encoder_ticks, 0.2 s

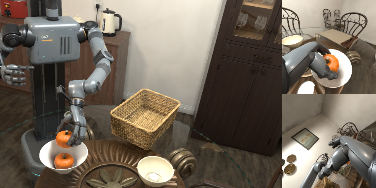R joints -20 31 18 130 -83 24 -144, 477 -239 312, 50 86 11, 85 -51 12, 96, tips 17 -13 122, 29 106 124, 6 107 125, -18 107 121. L joints 74 9 -44 41 -139 45 -107, 755 -163 134, 17 -61 -77, -96 -27 0, 69, tips 17 -2 124, 27 -86 125, 6 -90 125, -16 -84 121. Torso joints 555. Camera 1630 -448 866, -71 51 -48, 52 84 12
1816,2399,2255,3527,1100,2319,414,96,17,-13,122,29,106,124,6,107,125,-18,107,121,2891,2149,1544,2509,463,2557,832,69,17,-2,124,27,-86,125,6,-90,125,-16,-84,121,555

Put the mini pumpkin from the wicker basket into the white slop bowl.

1816,2401,2257,3528,1100,2319,418,96,17,-13,122,29,106,124,6,107,125,-18,107,121,2885,2157,1489,2504,488,2524,855,55,18,-21,124,26,-74,124,6,-86,124,-16,-80,121,554
